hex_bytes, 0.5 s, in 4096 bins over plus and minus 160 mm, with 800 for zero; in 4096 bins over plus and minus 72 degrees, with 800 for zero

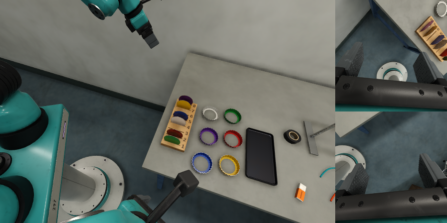R 12 355 -19, 38 91 12, 77 -24 -60, 94. L -46 354 581, 48 87 9, 29 -6 -96, 94. Camera 616, 5 84 55, 100 -6 0

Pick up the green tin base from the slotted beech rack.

8DA75688C7D78108978EC8008008008047FE6FB000
